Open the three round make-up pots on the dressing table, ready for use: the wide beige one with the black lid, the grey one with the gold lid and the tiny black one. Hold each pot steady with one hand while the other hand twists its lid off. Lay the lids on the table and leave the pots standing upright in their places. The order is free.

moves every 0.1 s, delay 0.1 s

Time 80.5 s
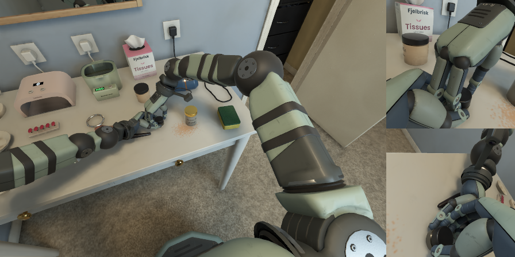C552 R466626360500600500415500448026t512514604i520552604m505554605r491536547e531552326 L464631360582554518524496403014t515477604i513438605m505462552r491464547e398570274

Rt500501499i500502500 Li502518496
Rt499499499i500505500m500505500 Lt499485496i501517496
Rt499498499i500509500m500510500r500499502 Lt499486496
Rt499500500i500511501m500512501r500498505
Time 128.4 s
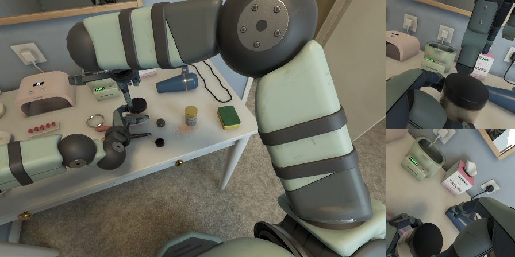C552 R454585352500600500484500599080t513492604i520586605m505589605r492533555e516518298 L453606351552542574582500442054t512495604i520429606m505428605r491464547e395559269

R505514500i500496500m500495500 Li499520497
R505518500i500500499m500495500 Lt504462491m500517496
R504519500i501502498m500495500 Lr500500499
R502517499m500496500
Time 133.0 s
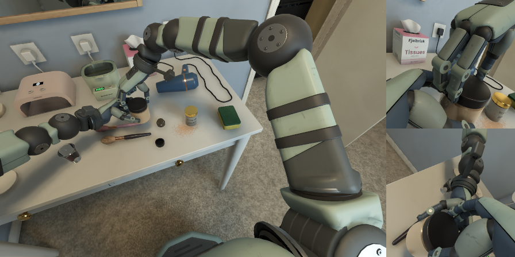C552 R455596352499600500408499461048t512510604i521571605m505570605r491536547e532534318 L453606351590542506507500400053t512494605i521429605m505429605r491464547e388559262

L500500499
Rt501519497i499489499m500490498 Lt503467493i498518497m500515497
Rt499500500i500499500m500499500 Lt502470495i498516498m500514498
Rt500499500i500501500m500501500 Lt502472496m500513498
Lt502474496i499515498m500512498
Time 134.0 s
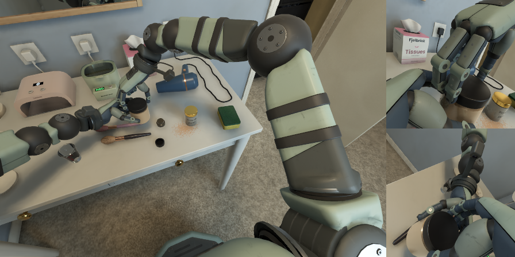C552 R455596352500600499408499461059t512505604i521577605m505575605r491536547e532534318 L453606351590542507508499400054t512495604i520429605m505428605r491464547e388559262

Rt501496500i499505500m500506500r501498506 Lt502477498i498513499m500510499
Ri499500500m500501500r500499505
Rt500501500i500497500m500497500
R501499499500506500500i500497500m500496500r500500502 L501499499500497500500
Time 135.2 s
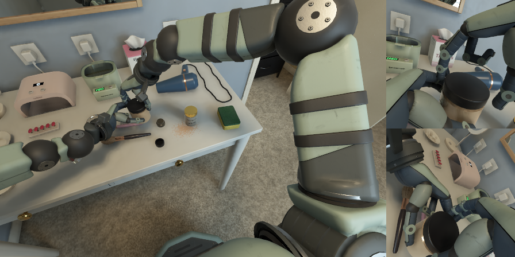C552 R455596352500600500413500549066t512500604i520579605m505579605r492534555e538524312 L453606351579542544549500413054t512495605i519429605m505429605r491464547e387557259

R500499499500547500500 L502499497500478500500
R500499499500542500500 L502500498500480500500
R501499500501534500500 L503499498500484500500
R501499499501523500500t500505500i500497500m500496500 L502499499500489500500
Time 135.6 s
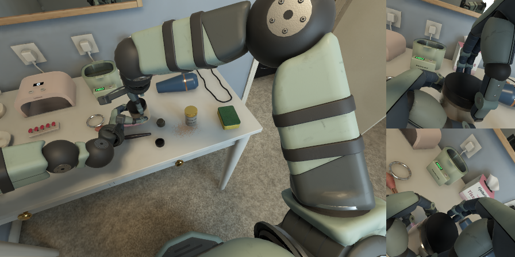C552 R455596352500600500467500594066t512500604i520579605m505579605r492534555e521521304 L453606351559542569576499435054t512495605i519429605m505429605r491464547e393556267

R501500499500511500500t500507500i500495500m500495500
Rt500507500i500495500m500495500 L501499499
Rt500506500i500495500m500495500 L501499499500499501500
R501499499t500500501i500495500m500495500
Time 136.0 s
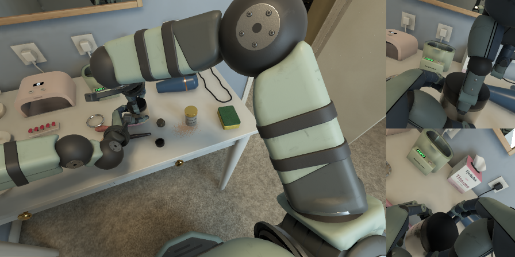C552 R455596352500600500481500598056t512505604i519574605m505574605r492534555e518521302 L453606351554542573580499441054t512495605i519429605m505429605r491464547e395557269

Ri501500500m500495500
Rm500495500
Rt500499500i500501500m500495500 Lt501477497i500512499
Rt500507500i500496500m500498500
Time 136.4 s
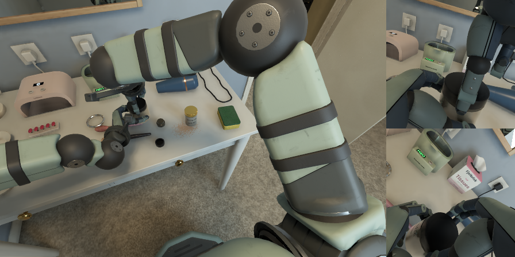C552 R455596352500600500481500598055t512504605i520573605m505570605r492534555e518521302 L453606351553543573581500441054t512495605i519429605m505429605r491464547e395557269

Rt501515499i499492500m500495499r500500498
Rt501522498i499489500m500492498
Rm500491498r500500497
R501499499500494500500t500521498i499488499m500489498 L501499500500503500500
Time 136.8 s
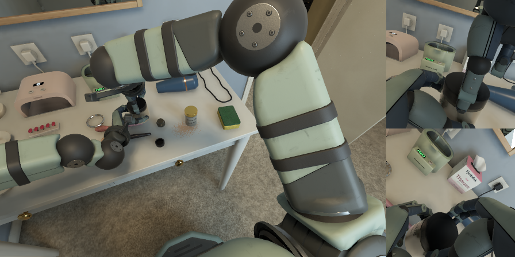C552 R455596352500600500481500598051t513506605i520572606m505569605r492534553e518521302 L453606351553543573581500441054t512495604i520429605m505428606r491464547e395557269

R501499499500484500500r500500498e517501510 L500499500500508500500
R501499499500472500500r500500498 L500499500500514500500
R502499499500462500500 L500499501500519500500
R502499500500456500500i500489499r500500498 L499499502501521500500
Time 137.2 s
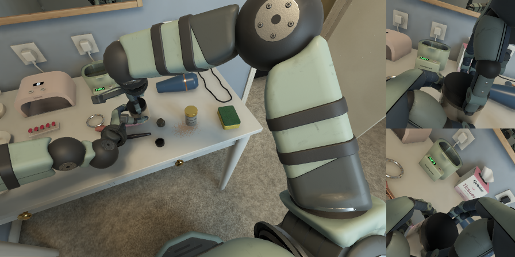C552 R455596352500600500460500592051t513506605i520571605m505568605r492534551e524521306 L453606351561543567574499433054t512495604i520429605m506429606r491464547e392555265

R501499499499453500500 L498499502501523500500
R501499499499452500500r500501498 L498499502500524500500
R501499499500452501500 L498499502500523500500t504477498m499510498
R502499499500452501500 L499499502500523500500
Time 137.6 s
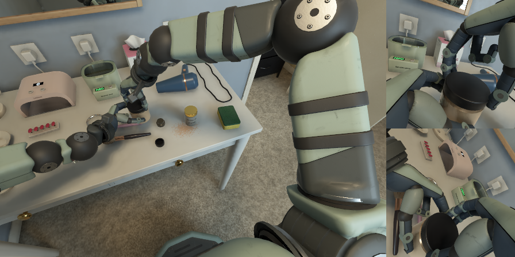C552 R455596352500600500408500539051t512506605i520571605m505568605r492534549e539525313 L453606351581542540544500410054t511495604i521429605m506429606r491464547e387556259

R502500500500452500500 L499499502500523500500
R501500499500458500500r500501499 L499499502499520500500
R501500499500466500500 L500500501499516500500
R502499499500477500500 L500499500500511500500
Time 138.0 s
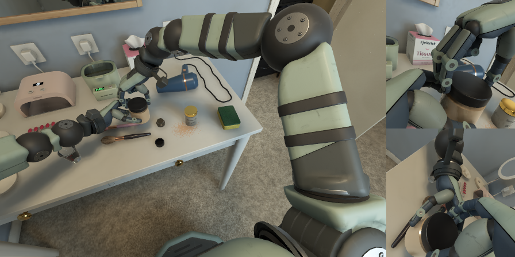C552 R455595352500600500403500475051t512506605i520571605m505569605r492535548e534532317 L453606351590542513515500401054t513496605i520429605m505429605r491464547e388558261

R502497499500490500500 L500499499500505500500
R502496498 Lt500476498m500509499
hold
R501498499
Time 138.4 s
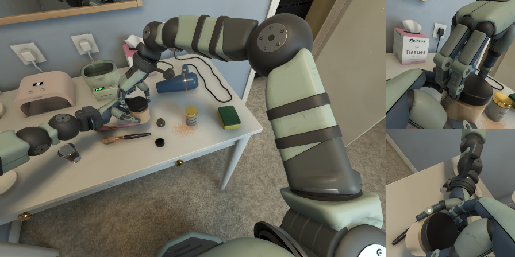C552 R455595352500600500408500461051t512506605i520571605m505569605r492536547e532533318 L453606351590542507508500400054t514495605i520429605m505429605r491464547e389558262

hold
hold
R501497499 Lt500478498
R502493499t501520498i499490499 L501499499i499511499m500509499
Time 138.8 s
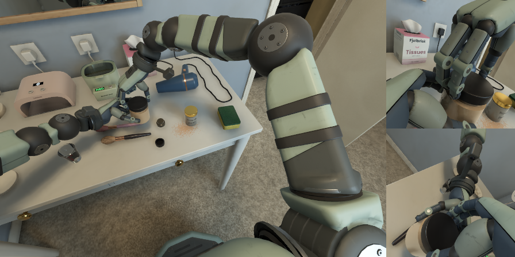C552 R455595352500600499408500462051t512506605i520571605m505569605r492536547e532533318 L453606351590542507508500400054t513495605i520429605m505429605r491464547e389558262

R503489501500501500500 L500499501500499500500t500479498
R505486503500503500500t502519498m500490498 L500499505500496500500
R511488510500508500500 L498499515500490500500m500509498
R518491517500514500500i499491500 L496499525500483500500
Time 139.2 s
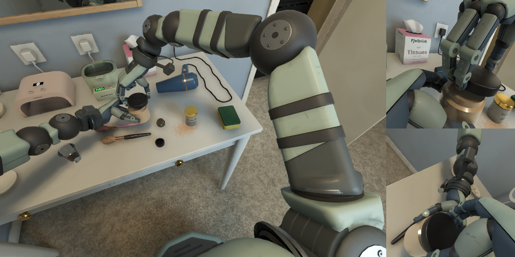C552 R456591353500600500407500463051t512506605i520571605m505568605r492536547e533532317 L453606352590542509511500401054t512495605i520429605m505428606r491464547e389558262

R527496526500521500500m500491498r500501499 L494499536501476500500e511505515
R533501532500526500500 L493498543501471500500e516506520
R535506535501528500500 L492499547500469500500
R534509535501528500500e520505504 L492499548500468500500
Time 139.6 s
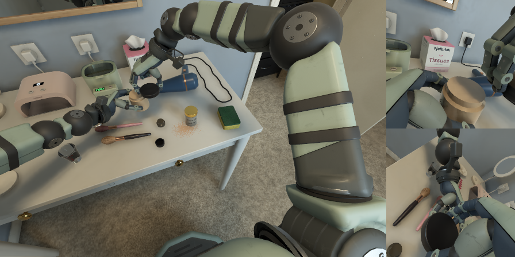C552 R466589363500600499400500491051t513506605i520571606m505568605r492536547e541530317 L450607368582542538542500409054t512495605i520429605m505428605r491464547e393559268

R528515532500525500500e513511507 L493500546501469500500
R521523529500523499500 L493503543501471500500t503480498m500508499
R514531524500519499500 L495510533500478500500
R508536520500515500500 L496517522500484500500
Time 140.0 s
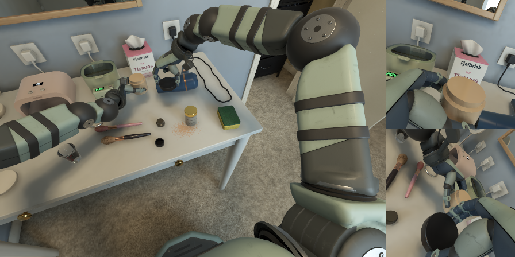C552 R478597379500600500405500532051t513506605i520571606m505568605r492537546e547534319 L445608391556542571579500439054t512495605i520429605m505428605r491464547e411564282

R505539515501512500500 L498525511500491500500
R503537510501508500500 L499530504501496500500
R502535504501504500500 L499529500
R501534501 L500525498
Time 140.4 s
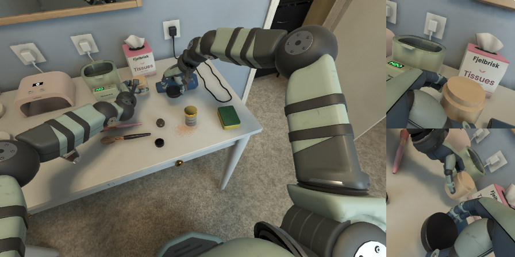C552 R480612385500600500411500546051t513506605i520571606m505568605r492537546e547540323 L444618395547542577585500448054t513495605i520429605m505428605r491464547e417570286

R500530499 L500518498
R500525498500500500500 L500512498
R500518498 L500507498
R500511498 L500503498
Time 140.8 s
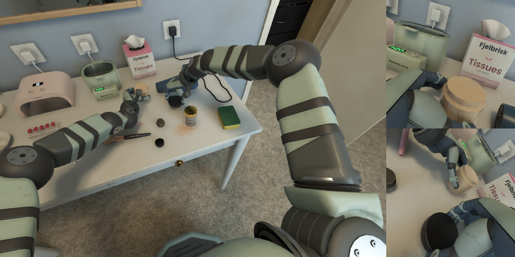C552 R481625385500600500412500547051t513506605i520571606m505568605r492537546e546547325 L444626395547542578586500448054t513495605i520429605m505428605r491464547e419576286

R500504498
R500501498 L500500499
hold
hold
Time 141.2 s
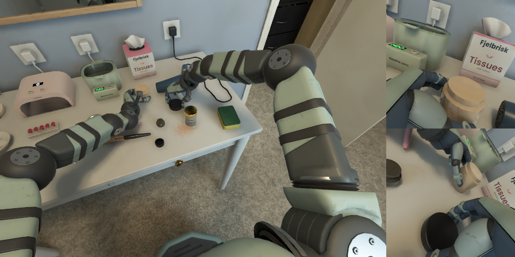C552 R481629385500600500412500547051t513506605i520571606m505568605r492537546e545549326 L444627396547542578586500448054t513495605i520429605m505428605r491464547e420577287

Lt500480498
hold
R499499499
R498499499
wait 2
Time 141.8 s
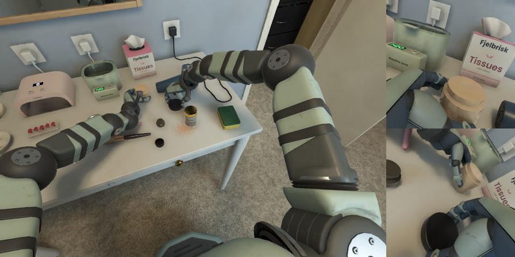C552 R480629385500600500412500547051t513506605i520571606m505568605r492537546e545549326 L444627396547542578586500448054t513495605i520429605m505428605r491464547e420577287

hold
R500500499 Lt500490500i499505500m500504500
R500502499 Lt500501500i500501500m500501500
R500504499 Li500499500m500499500
R500504499
R500503498 Lt499500500i500499500m500499500
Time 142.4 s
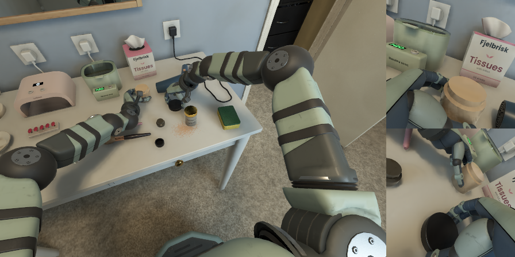C552 R480630385500600500412500547051t513506605i520571606m505568605r492537546e545550326 L444628396547542578586500448057t513498605i520428605m505427605r491464547e420577287

R500499499 Lt500501500i500499500m500499500
R500499499 Lt500505500i500495500m500494500
Lt500508500i500491500m500491500r500501504
Lt500509499i500490500m500489500
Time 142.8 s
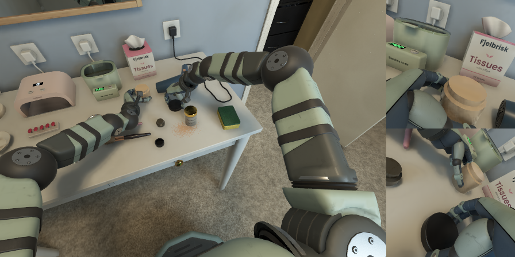C552 R480630385500600500412500547051t513506605i520571606m505568605r492537546e545550326 L444628396547542578586500448064t513501605i520424606m505424605r491464547e420577287

Lt500505500r500501504
Li499496500r500501505
Rt501518498
Rt500508500i500496500m500496499 Lr501501504
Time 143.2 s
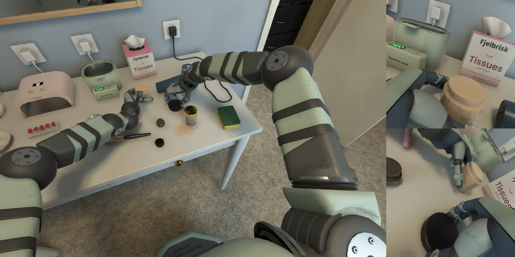C552 R480630385500600500412500547051t513506605i520571606m505568605r492537546e545550326 L444628396547542578586500448081t513507604i520414605m505415605r491466553e420577287

Rt500499500i500501500m500500501
Rm500501500
Ri500501500m500501500
R500500498t500501500i500501500m500501500
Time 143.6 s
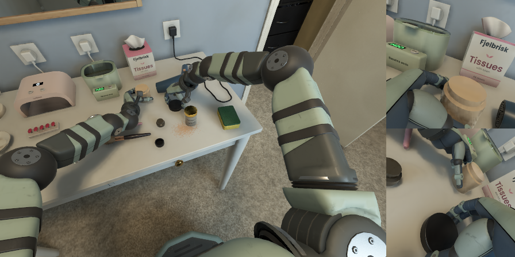C552 R480630385500600500412500547054t513503605i520572606m505569605r492537546e545550326 L444628396547542578586500448080t513507604i520414605m505414605r492466556e420577287

Rt500499500i500502500m500502500
Rt500495500i500505500m500507500r500500501
Rt500491500i500509500m500514500r500499504
Rt500493500i500507500m500516500r500499504
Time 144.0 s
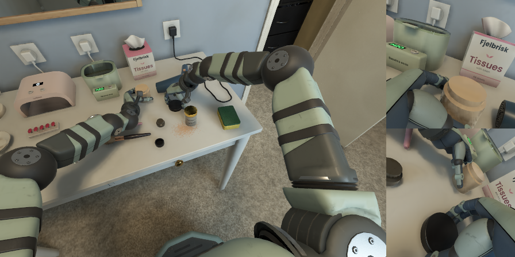C552 R480630385500600500412500547061t513500605i520576606m505573605r492537547e545550326 L444628396547542578586500448080t513507604i520414605m505414605r492466556e420577287

Rt500498500m500513499r500499504
Rm500508499r500499504
Rr500499504
Rm500497501r500499504
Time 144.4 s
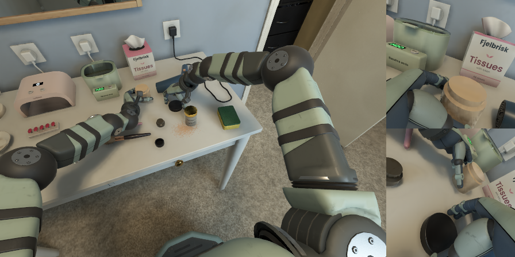C552 R480630385500600500412500547076t513496605i520581606m505588604r492535552e545550326 L444628396547542578586500448080t513507604i520414605m505414605r492466556e420577287

Rm500494501
Rm500494501
Rm500495500
Rm500496500
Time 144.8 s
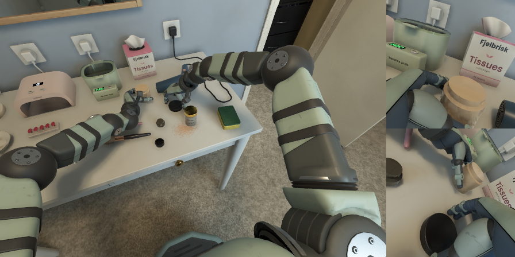C552 R480630385500600500412500547072t513497605i520581606m505582605r492534556e545550326 L444628396547542578586500448080t513507604i520414605m505414605r492466556e420577287

Rm500496500
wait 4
L499499498
Rm500499500
L499499498
Rm500500501
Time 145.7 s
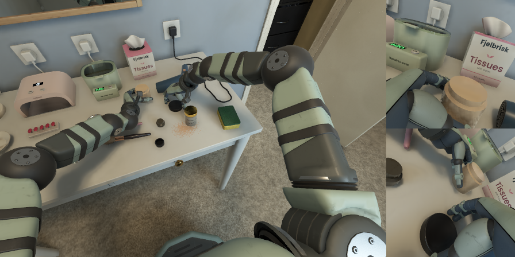C552 R480630385500600500412500547071t513497605i520581606m505581605r492534556e545550326 L444628395547542578586500448080t513507604i520414605m505414605r492466556e419577287

hold
hold
R500498499m500501500 L499498497
R500496499 L497496494
R500491499 L494492489
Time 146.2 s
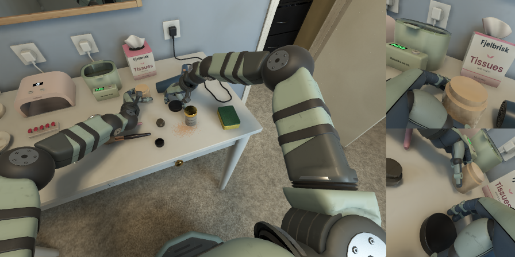C552 R480629385500600500412500547072t513497605i520581606m505581606r492534556e545549326 L443627394547542578586500448080t513507604i520414605m505414605r492466556e418576286

R500485499 L490488484
R500478498 L489481480
R500474498 L488474480
R500469499 L491464483
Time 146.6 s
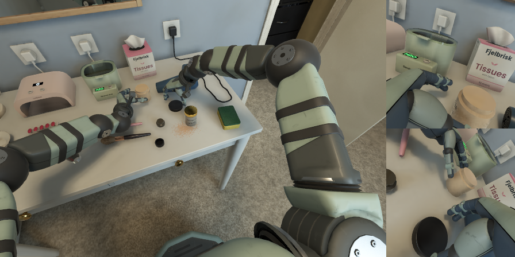C552 R480621385500600500412500547072t513497605i520581606m505581606r492534556e546545325 L439620387547542578586500448080t513507604i520414605m505414605r492466556e409568282

R500465499 L494457488499501501500
R502463499499501501500 L498455491499503504500
R507464499498503502500 L503459492498506508500
R515469499496506505500 L509469492496510514500
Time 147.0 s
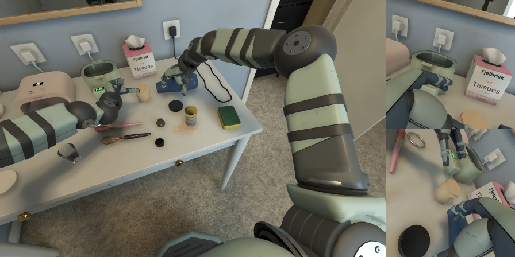C552 R482606385499600498413500549072t513497605i520581606m505581606r492534556e548537321 L438602383548546575583504444080t513507604i520414605m505414605r492466556e404556277

R524477499492509508500 L515479491495515520500
R531483499490512510500 L519487491494518524500
R536487498488514512500 L520491491494520526500
R538488498488516513500 L521492490494521527500e512480499
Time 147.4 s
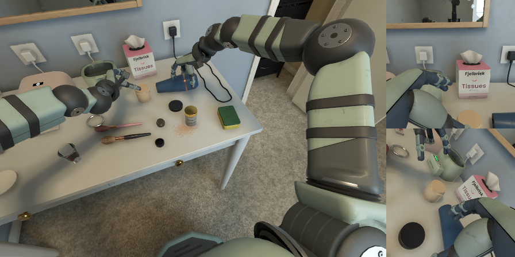C552 R493598384483598486422495563072t513497605i520581606m505581606r492534556e562536319 L445596379546567558562523425080t513507604i520414605m505414605r492466556e407545275

R539489498487516513500 L522492489493521527500e515480500
R538489497487515512500 L522493489493521528500
R538489497488515512500 L522493490494521528500
R537490497488515513500 L522493490494521527500
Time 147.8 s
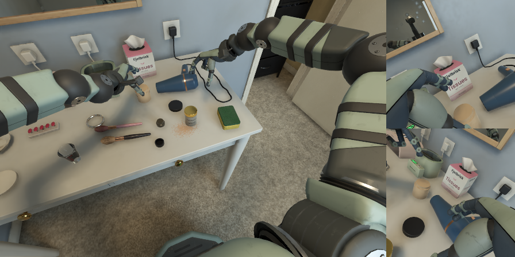C552 R509594384461589476440495580072t513497605i520581606m505581606r492534556e579540314 L454594375529587539523533408080t513507604i520414605m505414605r492466556e414535274

R536492496488515514500 L523494489493521526500
R533495494489515514500 L526497489493523523500
R529498491491515515500e535526483 L531501490494525519500
R525503488493514516500 L535506491494526514500
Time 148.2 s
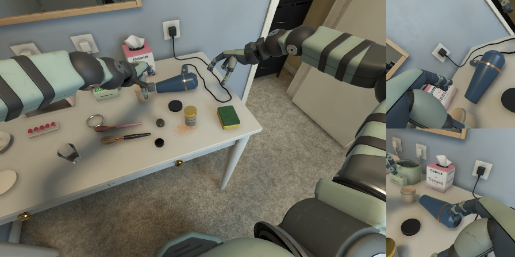C552 R522591381437573474460498592072t513497605i520581606m505581606r492534556e594549307 L464593370508597524480525405080t513507604i520414605m505414605r492466556e425529275

R523508486494514518500 L541511491492528509500
R520510485495514518500 L543514491491529506500
R519511485495514518500 L544515491491529505500
R518510485496513517500 L542513492492527505500
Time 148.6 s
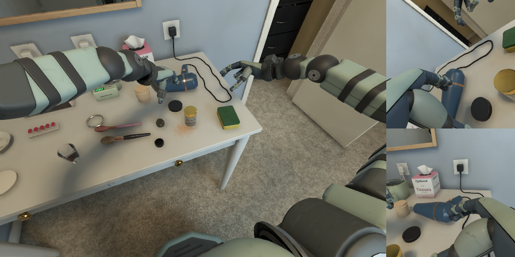C552 R531595376416552484481498598072t513497605i520581606m505581606r492534556e608564295 L482599366504599509440510420080t513507604i520414605m505414605r492466556e435533281

R516509486496512515500 L537511492493524504500
R512506489497509512500 L529509493495519503500
R507504492498506508500 L518506495497513502500
R503502495499503504500 L509503497498506501500
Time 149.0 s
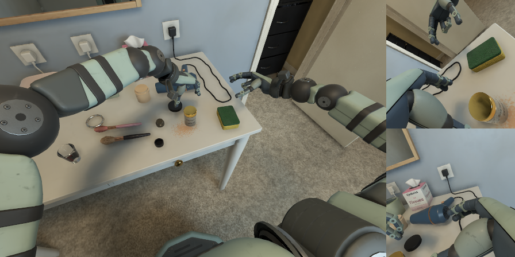C552 R536597372407535495495500600072t513497605i520581606m505581606r492534556e613575285 L495603364500600501420501440080t513507604i520414605m505414605r492466556e445540285

L502500498499502500500
hold
hold
hold
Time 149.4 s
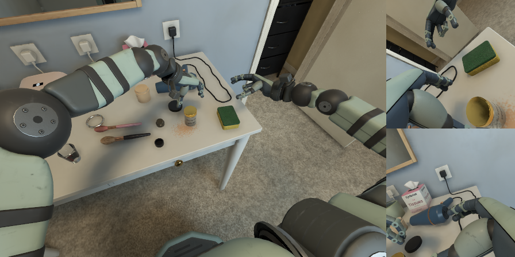C552 R536598372406534496495500600072t513497605i520581606m505581606r492534556e614575285 L496603364500600500419500442080t513507604i520414605m505414605r492466556e446541286

hold
Lt500501500i500499500m500499500r500501505
Lt500502499i499498499m499498500r499498524
Lt500503499i498497499m498497500r497474543
Lm498497500r497450540
Lr498451521
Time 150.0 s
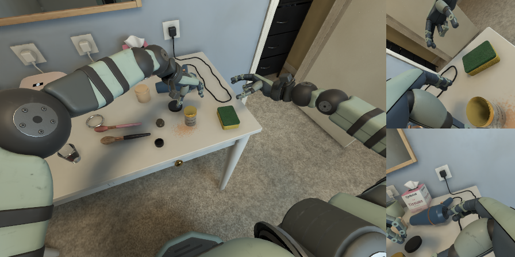C552 R536598372406534496495500600072t513497605i520581606m505581606r492534556e613575285 L496603364500600500419500442081t513510603i518412605m504412605r489445599e446541286

Lr500467503
Lr501485498
hold
Ri499501500
